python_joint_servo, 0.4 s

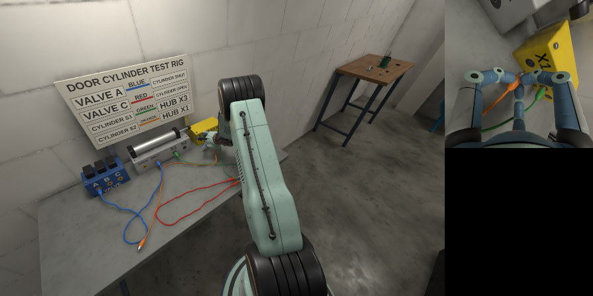R joints 44 48 98 -58 -28 98, 542 -411 45, 72 -19 -67, 10 -92 37, 11, tips 0 -15 132, 9 6 131, -13 8 133. Torso joints 305. Base. Camera 19 143 704, 44 -59 -68, -80 -59 0
arm.servo_j([0.761, 0.837, 1.715, -1.016, -0.492, 1.711])
arm.gripper.move(0.011)
arm.move_thumb(0.000, -0.015, 0.132)
arm.move_index(0.009, 0.006, 0.131)
arm.move_middle(-0.013, 0.008, 0.133)
torso.move(0.305)
base.move(0.000, 0.000, 0.000)

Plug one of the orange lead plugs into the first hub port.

arm.servo_j([0.755, 0.847, 1.692, -1.027, -0.483, 1.729])
arm.gripper.move(0.000)
arm.move_thumb(0.000, -0.011, 0.129)
arm.move_index(0.009, 0.005, 0.131)
arm.move_middle(-0.009, 0.003, 0.129)
